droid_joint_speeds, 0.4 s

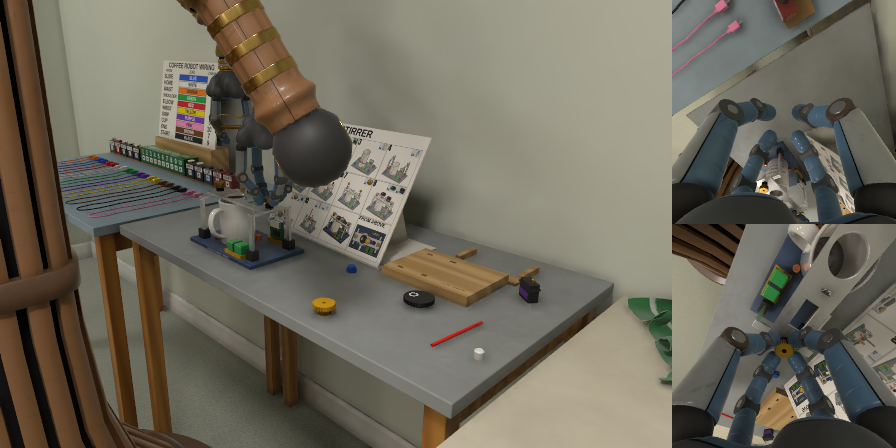R joints 66 34 -115 130 32 -111 78, 399 -88 146, 0 -1 -100, 98 -22 0, 22, tips 0 -21 179, 21 0 180, 0 21 178, -20 0 179. L joints 52 100 -128 114 83 -52 -102, 576 310 206, 0 0 -100, 96 28 0, 36, tips 0 28 179, 28 0 179, 0 -27 179, -28 0 178. Torso joints 522. Base. Camera -281 -1000 452, 66 68 -31, 72 -69 1

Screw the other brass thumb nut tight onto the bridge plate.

[-0.18, 0.22, 0.01, 0.00, 0.17, 0.14, -0.55, 0.83, 0.000, -0.014, -0.001, 0.016, 0.000, -0.002, 0.000, 0.016, 0.000, -0.015, 0.000, -0.001, 0.00, 0.00, 0.00, 0.00, 0.00, 0.00, 0.00, 0.82, 0.000, 0.000, 0.000, 0.000, 0.000, 0.000, 0.000, 0.000, 0.000, 0.000, 0.000, 0.000, 0.000, 0.000, 0.000, 0.000]
